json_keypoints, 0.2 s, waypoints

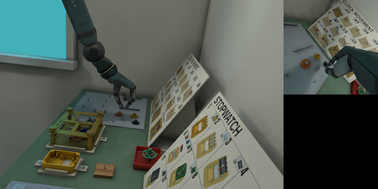R 653 -182 875, 4 -1 -100, 95 -32 4, 0, tips 16 37 123, 16 59 124, 6 43 71. Base. Camera 257 -950 1230, 49 80 -33, 87 -49 10
{"arm": {"points": [648.6, -180.9, 994.5, 643.5, -178.9, 874.2, 662.4, -185.3, 874.9], "thumb": [15.7, 37.1, 122.8], "index": [16.0, 58.7, 123.7], "middle": [6.4, 43.4, 71.2]}, "base": [0.0, 0.0, 0.000]}

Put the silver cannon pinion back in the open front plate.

{"arm": {"points": [649.6, -181.7, 979.3, 645.5, -180.4, 859.0, 664.4, -186.8, 859.9], "thumb": [15.7, 39.1, 122.8], "index": [16.0, 55.7, 123.7], "middle": [6.4, 43.4, 68.2]}, "base": [0.1, 0.0, 0.001]}
